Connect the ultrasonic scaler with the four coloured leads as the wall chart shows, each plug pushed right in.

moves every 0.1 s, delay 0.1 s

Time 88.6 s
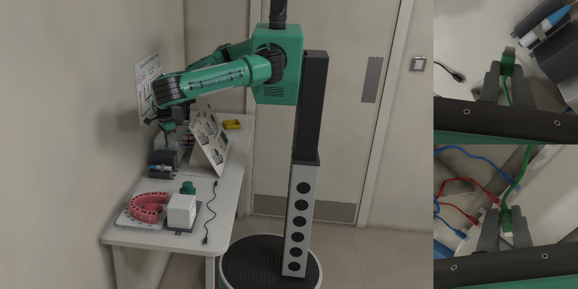C525 R464693732507599492427500431015e517621808 L449693648507600503453500588015e463599564

R505506479499482499500 L507508503500518500500e495501511
R506506476499481498500 L508510504500518499500
R506506474499482497500 L510512505500518498500
R508507470498483495500 L512516507500517496500
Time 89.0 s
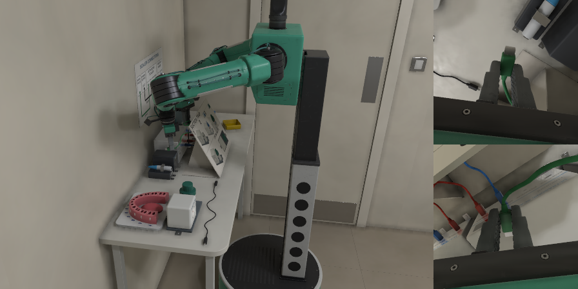C525 R466696721512599493453499412015e510624802 L452697650509600501482501598015e461600567

R509509467498483493500 L513519509500517494500
R509513467498484493500 L513522510500515494500
R507518469498485495500 L512525510501513495500
R504524476499490498500 L508526508501510498500
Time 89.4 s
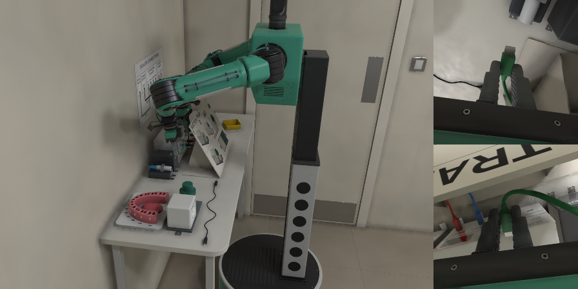C525 R469701707523597494476500403015e502628791 L457707654518598498506501600015e459605574

R501527485500495501500 L505525507500506500500
R500528490500498503500e497511486 L504523506500503501500e498513514
R499527493500499504500 L502520505500501502500
R498523495500499504500 L501515504500501502500
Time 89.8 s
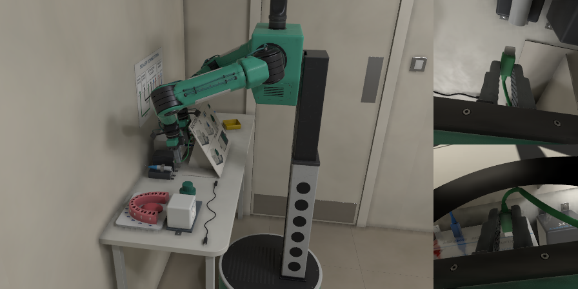C525 R469713700523597496483499401015e499634783 L459718657518598497515501599015e459613580

R499518496500499503500 L501510503
R500509497500500502500 L501504501
L501501500
R501499500
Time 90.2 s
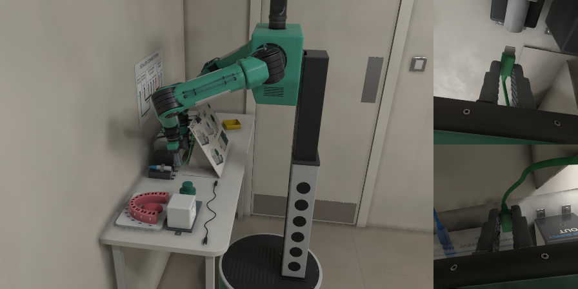C525 R468720699519598496484499401015e499637780 L459722658517599497515501599015e459616583

hold
R501500500
R501504500501500501500 L501502500500501501500
R500509500501500502500 L501506500
R500514500501499503500 L500510500501500502500
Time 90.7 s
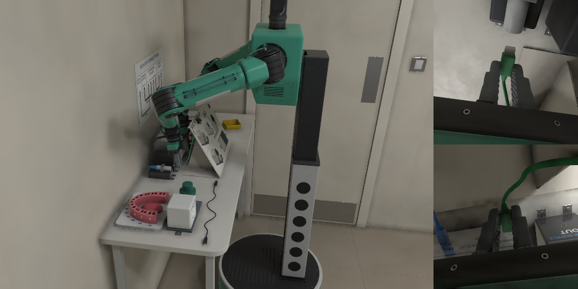C525 R468722699518598497484499401015e499638779 L459723658516599497516501599015e459616583

R500517500501499503500 L499511500501500503500
R499515500501500503500 L498510500
R497510500500500503500 L499507501500500502500
R498505500500500502500 L499503500
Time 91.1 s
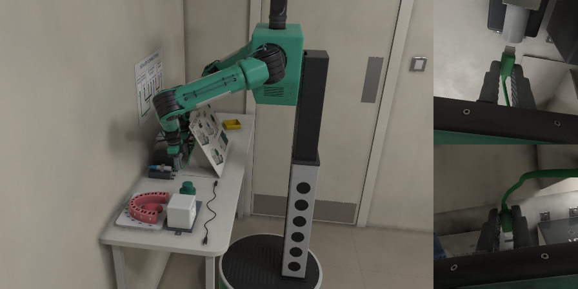C525 R467728699514599498485500401015e500641777 L458727658513599497516500599015e460619584

hold
L501499500
hold
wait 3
R500499501 L501500500500500499500
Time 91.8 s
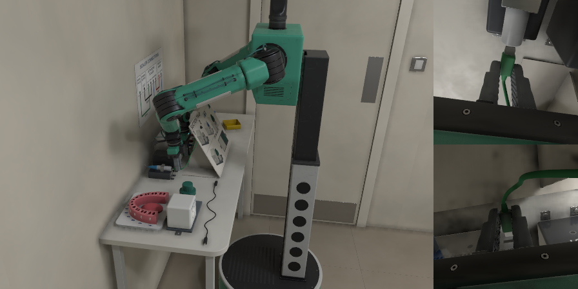C525 R467729699513599498485500401015e500641777 L458728658512599497516501599015e460619584

L500500500
R500499501
R500499500 L499499500
R499499500 L499499500500500501500
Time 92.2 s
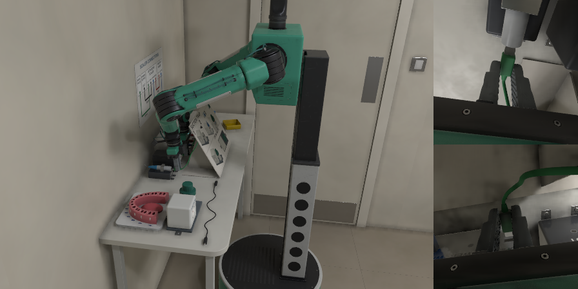C525 R467729699513599498485500401015e500641777 L458728658513599497516500599015e460619584

R498499500500500501500 L499499500500500502500
R497499501500500502500 L497500500500500502500
R496499501500500503500 L496500501500500503500
R496500501500500503500 L495500501501500503500
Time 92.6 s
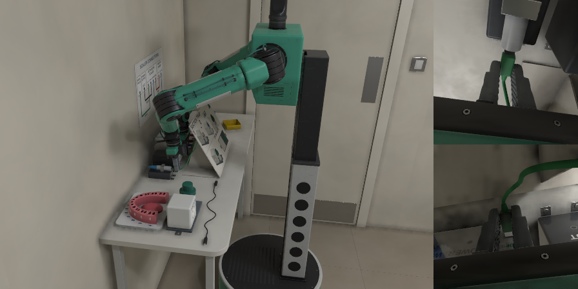C525 R465729699512599498485500401015e500641777 L456728658511599497516501599015e460619584

R493500501500500503500 L494500501501500503500
R491500501 L492500501
R489500501 L490500501
R486500502500501502500 L489500502
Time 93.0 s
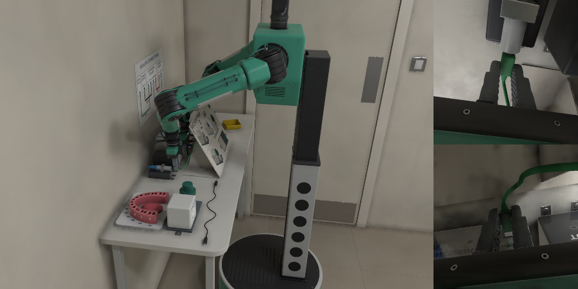C525 R465729699510599498485500401015e500641777 L455728658509600498516500599015e460619585

R484500502 L488500502
R498501500500500501500 L499500500500500501500
R498501500500500502500
hold
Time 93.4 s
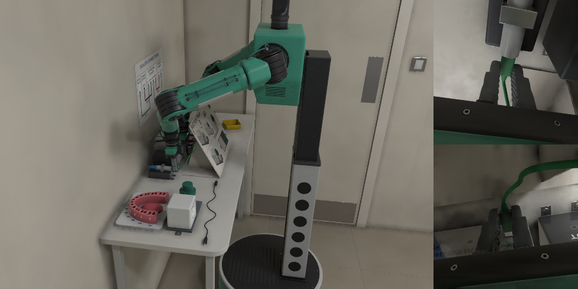C525 R465729700511599498485500401015e500641777 L454728659508600498516501599015e460620585

hold
hold
hold
R498500499500501502500
R499500499 L503499499500500500500
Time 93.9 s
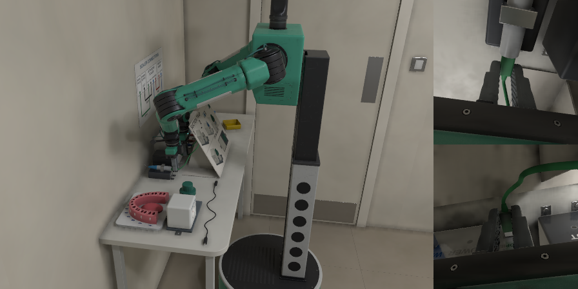C525 R465729700511599498485500401015e500641777 L454728659508600498516501599015e460620585

R499500499500500502500
hold
hold
L502499499
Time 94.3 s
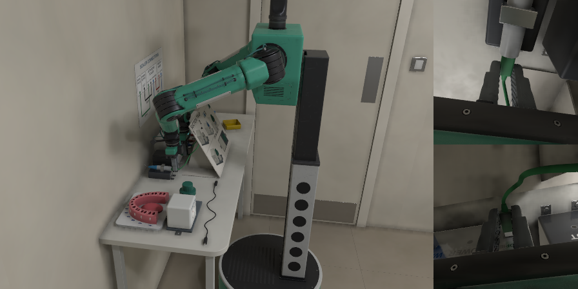C525 R465729699509600499484500401015e500641777 L454728659508600498516501599015e460619584

L501499499500500500513
hold
hold
hold
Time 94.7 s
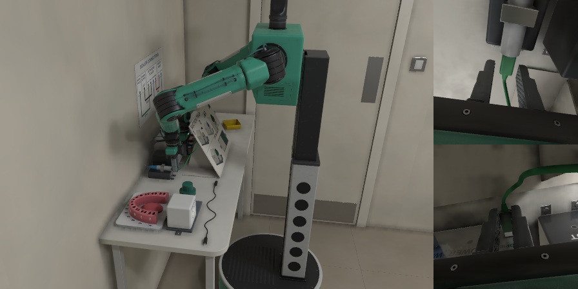C525 R465729699509600499484500401015e500641777 L455728658508600498516501599028e460619584

L500499500
L501492500500500499500
L502483499500499498500
L504473494500497497500
L507466487500495498500
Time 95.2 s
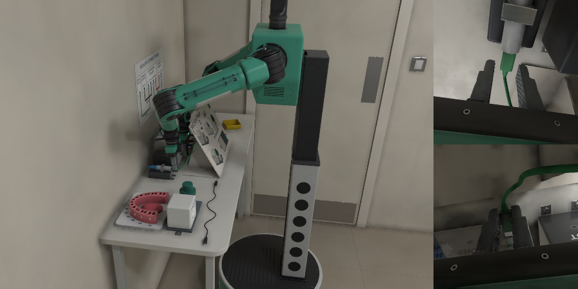C525 R465729699509600499484500401015e500641777 L455725658509600498516500599028e460618583

L508466474500491501500e505476468
L509471462500486504500e511477459
L510476456500483505500
L512480454500483505500
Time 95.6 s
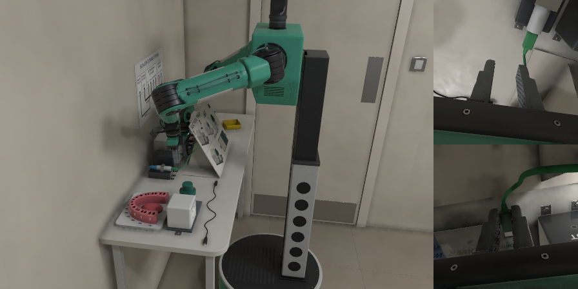C525 R465729699509600499484500401015e500641777 L457713650509600499505500600028e462608569

L514483454499483504500
L516487453499483503500
L518491453499482503500
L521494452499482503500e535492461
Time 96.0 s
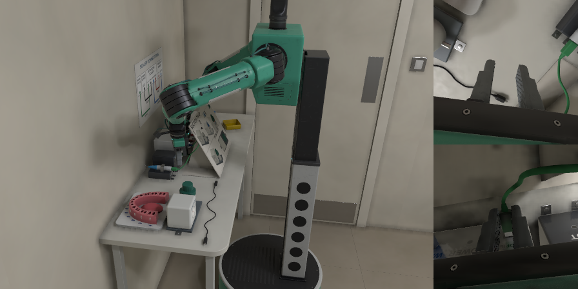C525 R465729699509600499484500401015e500641777 L462704628501600500476500597028e473603548

L523496452498482502500
L523498453498483501500
L523500454499483501500
L524500454499483501500
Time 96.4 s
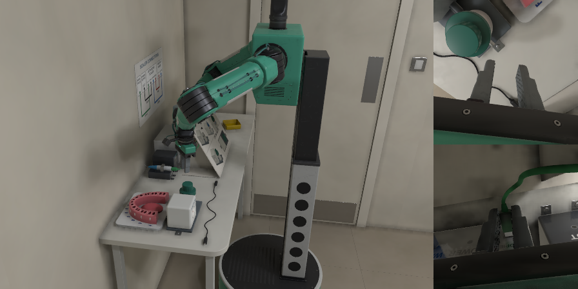C525 R465729699509600499484500401015e500641777 L471702606498600498451501587028e490599530

L525500453499482501500
L524500453499483501500
L524501453499483501500
L524502453499482501500
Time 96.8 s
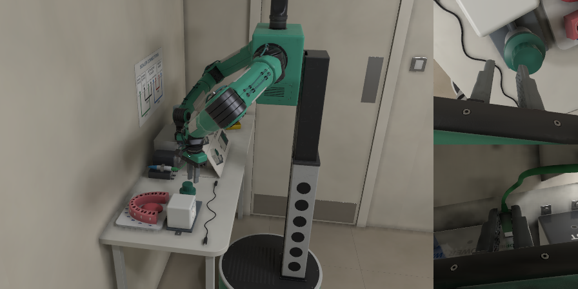C525 R465729699509600499484500401015e500641777 L481702586497600496430500571028e513596516

L522506454500482501500
L520511455500482500500
L516516458502482499500
L513521460503482499503
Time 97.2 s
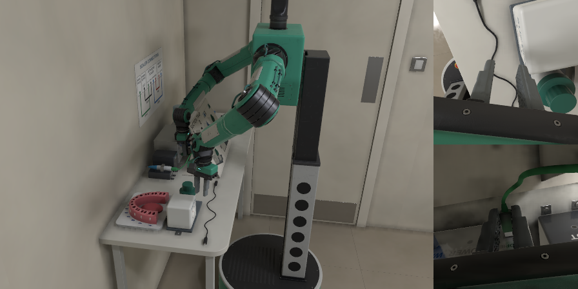C525 R465730699509600499484500401015e500641777 L490705565497600495413499550028e534592509

L510527463504483499500
L507531466505484499500
L505532470506485499500
L503529474506486498500
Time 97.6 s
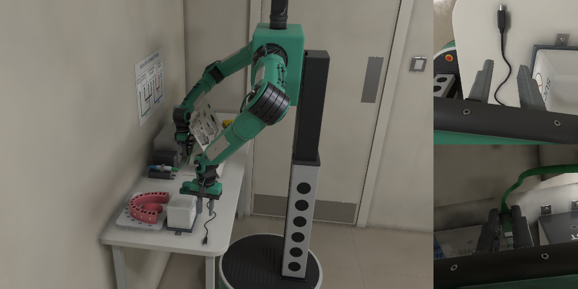C525 R465730699509600499484500401015e500641777 L494715551499600500404499528031e539590508

L502522481504490499500
L502514487502493500500
L502506494501496500500
hold
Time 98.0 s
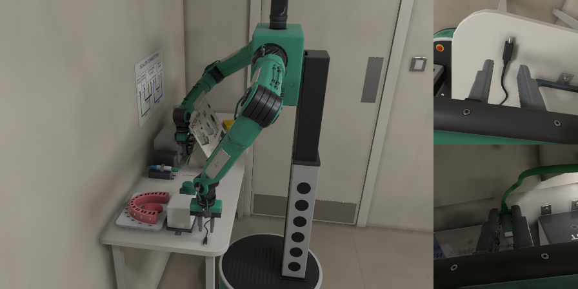C525 R465729699509600499484501401015e500641777 L494727539500600508400499509031e534592509

hold
hold
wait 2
L501499502
L501499503
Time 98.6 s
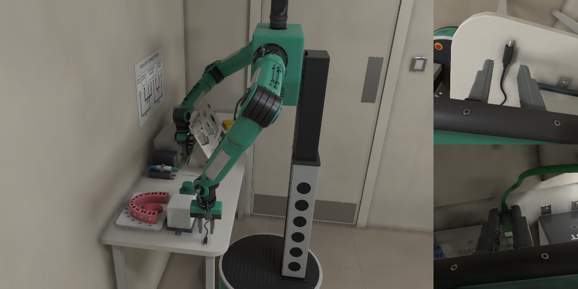C525 R465729699509600499484500401015e500641777 L495728539500600508400500508031e534593509

hold
hold
hold
R502498499498499499500
R504497500498499497500
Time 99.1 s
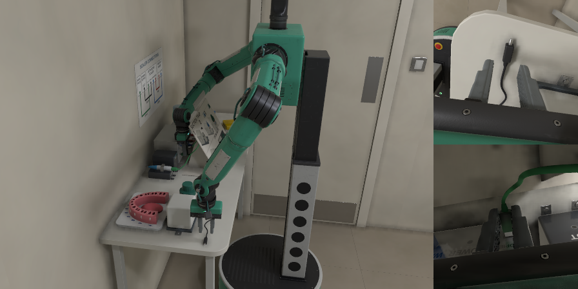C525 R465729699509600499484500401015e500641777 L495728540500600508400500508031e534593509

R505497501498500497500
R504497501
R503498501
hold
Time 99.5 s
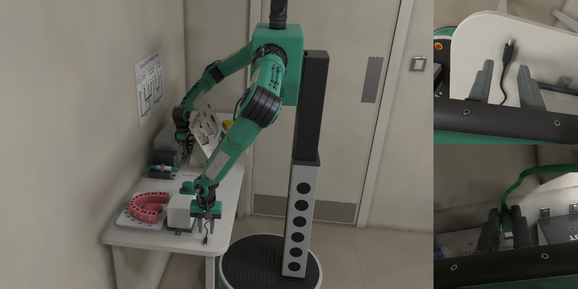C525 R466728699512599496484498401015e501641778 L494728540500600508400500508031e534593509

hold
hold
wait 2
R502499502
hold
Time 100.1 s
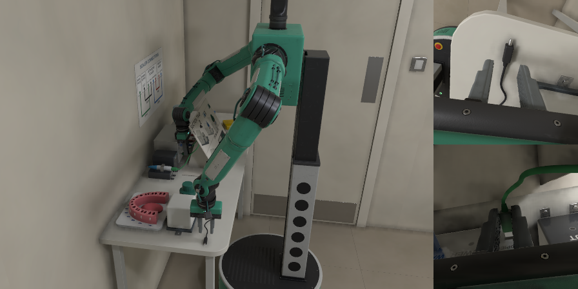C525 R466728699512599497484498401015e501641778 L494728540500600508400500508031e534593509

hold
hold
R501500501500500499500
R501500501501500499500
R501499501501500499500
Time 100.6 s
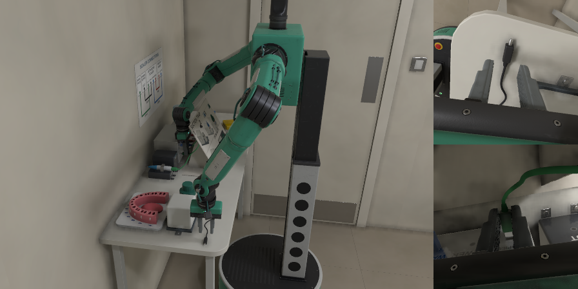C525 R467729700513599497484499401015e501641779 L495728540500600508400500508031e534593509

R500499501
R498499501500500501500
R497500502500500502500
R496500502500500503500
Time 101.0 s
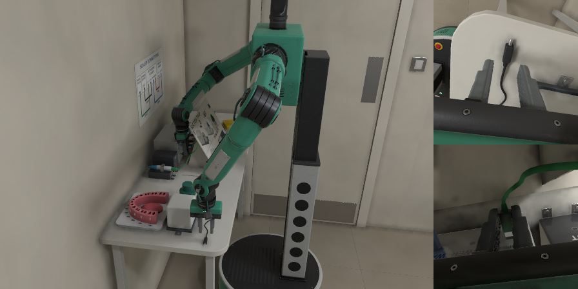C525 R466729700513599498484500401015e500641778 L495728540500600508400500508031e534593509

R495500502501500504500
R494500502
R493499502500500502500
R491499503
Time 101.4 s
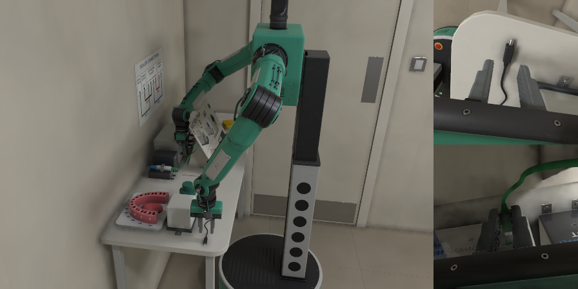C525 R465729700510599498485500401015e500641778 L495728540500600508400500508031e534593509

R490499503
R488499503
R489499503
R488499503
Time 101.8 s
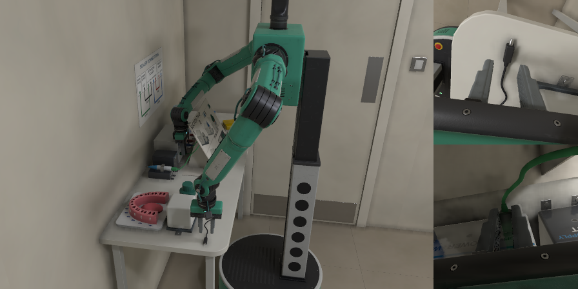C525 R463729700510599498485500401015e500641777 L495728540500600508400500508031e534593509

R500500501500500500500
R500500501500500502500
hold
hold
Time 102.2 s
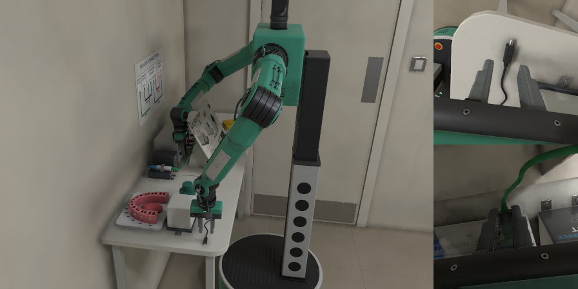C525 R463729700511599498485500401015e500641777 L495728540500600508400500508031e534593509

hold
hold
R500499501500500502500
R501499501
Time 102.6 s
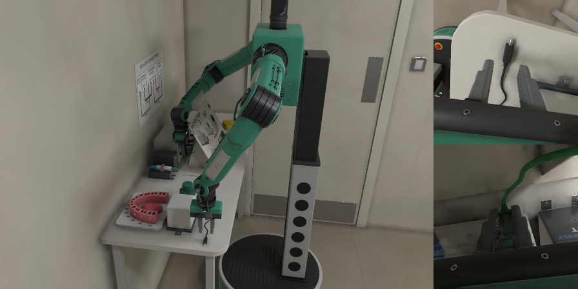C525 R463729700510599498485500401015e500641777 L495728540500600508400500508031e534593509

hold
hold
hold
R502499501
R503499501500500500513
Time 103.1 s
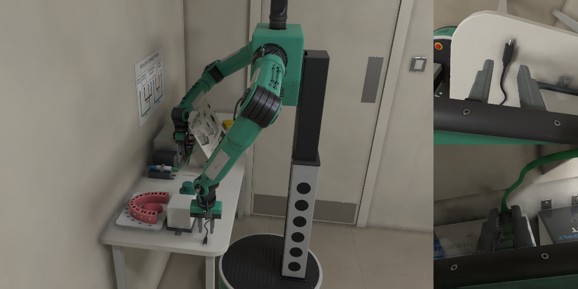C525 R463729700509600498485500401015e500641778 L494728540500600508400500508031e534593509

hold
R502498501
R502492500500501499500
R502483498500501498500
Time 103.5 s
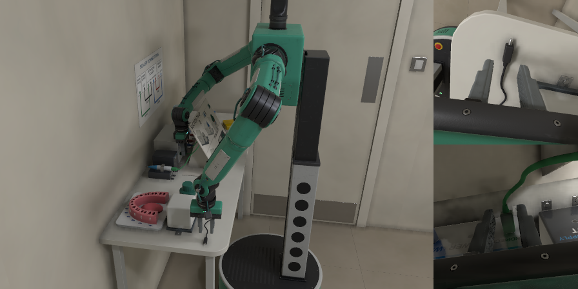C525 R464728700509600498485500401028e500641778 L495728540500600508400500508031e534593509

R503473493499502496500
R504468486498505493500
R501474471498510492500
R498484457498514492500
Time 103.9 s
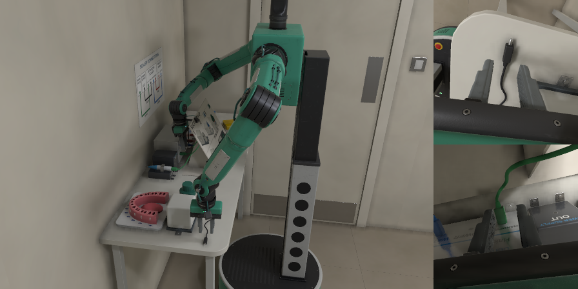C525 R464717696516599496479499402028e498638778 L495728540500600508400500508031e534593509

R494491450499516495500
R491493448500517498500e486505457
R489494450501518501500e487503457
R487495451501518503500e489503456
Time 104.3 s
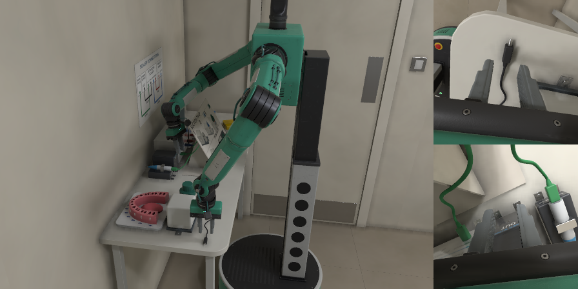C525 R460713674521597491456501410028e492640762 L494728539500600508400500508031e534593509

R487495451501518503500
R487495451502518504500
R490495452502517504500
R496495453501518504500
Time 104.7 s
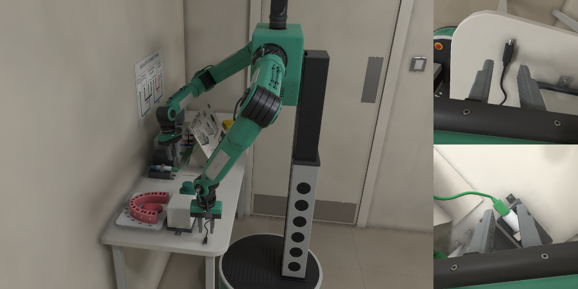C525 R454712652514598489433501426028e487641743 L495728540500600508400500508031e534593509

R507496455500518503500
R518498458500518502500
R530499465499517501500e507508477
R540500470497516500500e509512486
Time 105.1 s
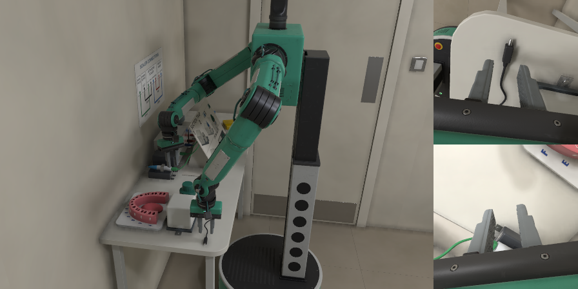C525 R457711633508599488416500446028e488643726 L494728540500600508400500508031e534593509

R545501474497514499500
R548501477497514499500
R549503482497515499500
R548507490498516499500
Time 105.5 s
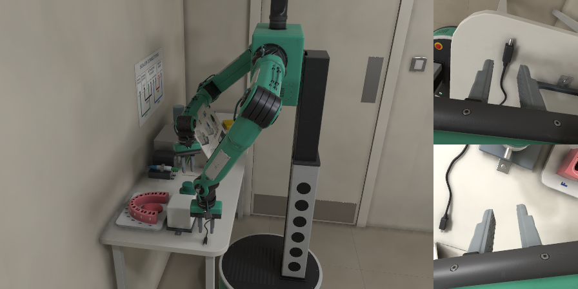C525 R476711621505598483406499467028e493650722 L494728540500600508400500508031e534593509

R544513504501517499500
R538517518502517499503
R531520531504517500500
R526522538505517500500
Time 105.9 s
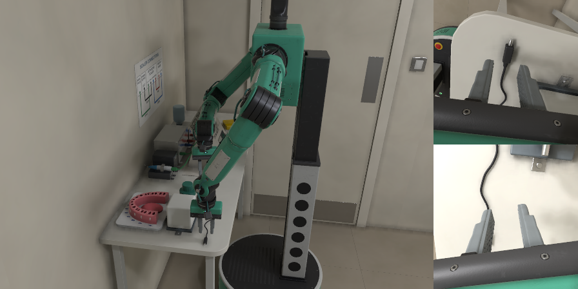C525 R494717624502599483400500492031e501659725 L495728539500600508400500508031e534593509

R523522538505516500500
R521520535505514500500e515512523
R516514526503510500500e510507517
R511509517502506500500
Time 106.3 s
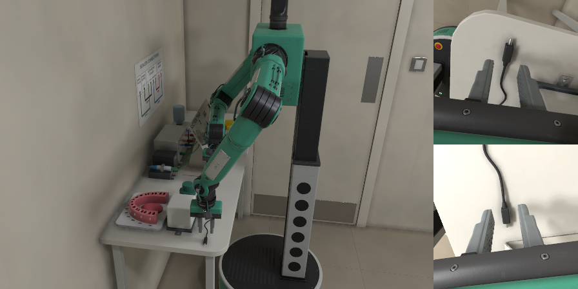C525 R504726639499600491401500515031e509666736 L495728540500600508400500508031e534593509

R505505509502503500500
R502501503
hold
hold
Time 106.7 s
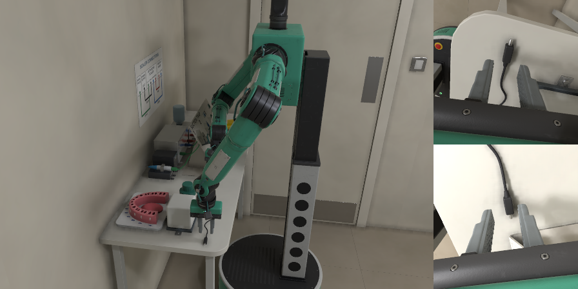C525 R505728642498600493402500519031e511668739 L494728540500600508400500508031e534593509

R500504500499500500497 L501504503
R499510500499500500495 L500511505500501500495
R498516500 L499518505
R498519498 L499521505499501500500
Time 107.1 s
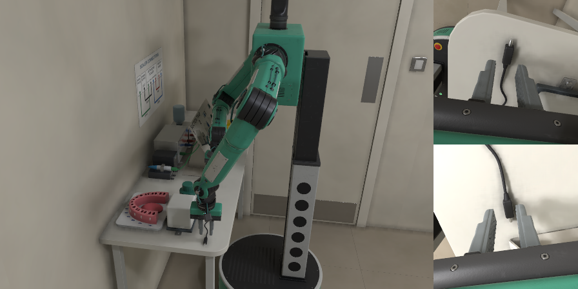C525 R505731642499600492402500519026e512668739 L494731541500600508400500509026e531594510

R499517498 L501518504499501500500
R501512500 L502512503e493510503
R502506501 L502506502
L502501501
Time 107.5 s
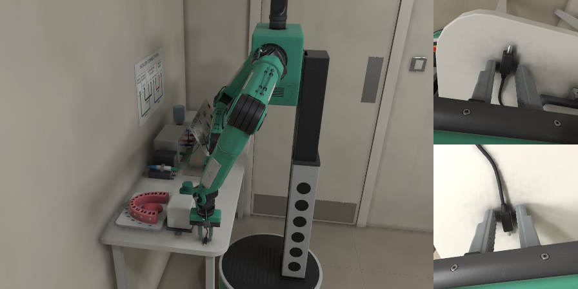C525 R504738641499600492402500519026e513669737 L494739542501600508400500510026e525599512

hold
R501500501500500500474 L501499501500500500474
L501499501
R501499501
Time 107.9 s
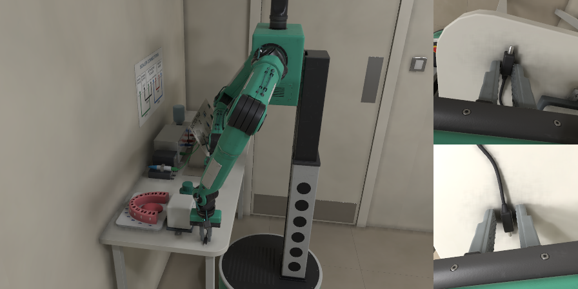C525 R504738641499600492402500519015e514670737 L494739542501600508400500510012e525600512

hold
hold
hold
R501491500 L501491501
R501482500 L501482500
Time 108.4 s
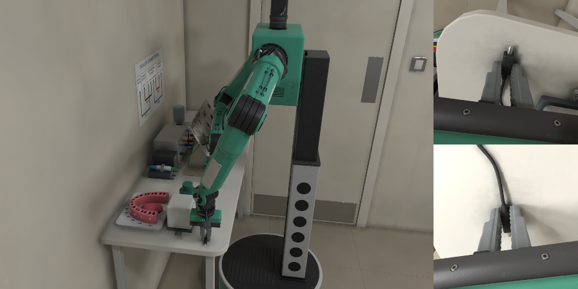C525 R505738641499600492402500519012e514670737 L494738542501600508400500510012e525600512

R501470499 L501470500
R502460499 L501459500
R501452499 L501451500
R501448499e483487496 L502448500
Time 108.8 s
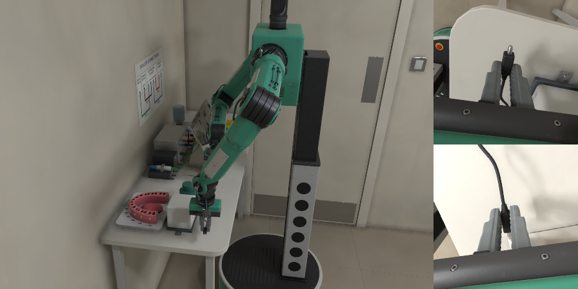C525 R504724641498600492402500519012e511668738 L494724541501600507400500510012e534593509

R501447498500499500500 L501446501
R500449498 L499447501501501500500
R494450499500499500500 L493448501501502500500e533487501
R486455500500497500500 L485452501500503500500e523494501
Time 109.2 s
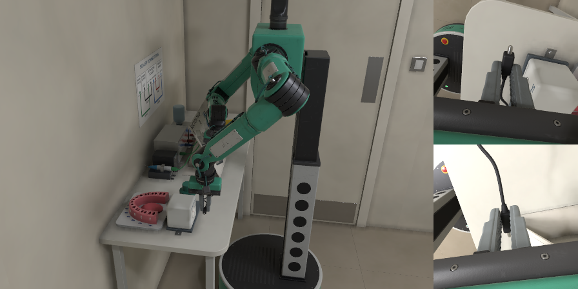C525 R504701640498600492402500518012e504662737 L493701541501600508401500511012e551582508

R473464500500495500500 L472462502500504500500e502503500
R462474502500494500500 L459473504500506500500
R456486503500494500500 L450486505500507500500
R453494504500494501500 L447494505500507500500
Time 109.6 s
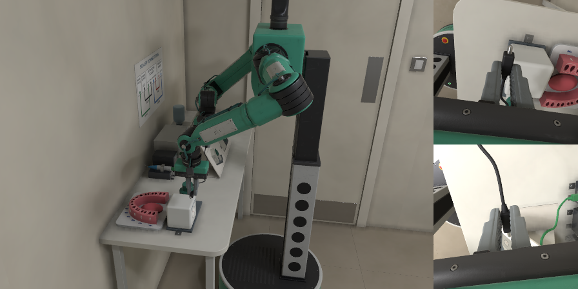C525 R490688640499600492400500510012e496654735 L479687542501600508402499518012e554583508

R454497504500493501500 L448498505500507500500
R456497504500493501500 L449498505500507501500
R456498505500493501500 L450498505499508501500
R456498507500493501500 L451498507499508501500
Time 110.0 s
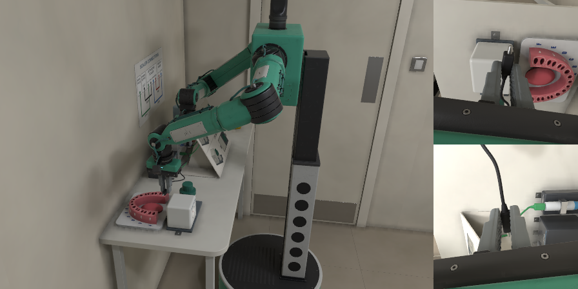C525 R470687642500600492400500500012e490646736 L456687544502600509404500529012e535589509

R457499514499491500500 L452499515500509501500
R461500523499489500500 L456500524500510500500e454511515
R471501535499487500500 L469501536499511500500e458508516
R483502545499486500500 L481501547499511501500
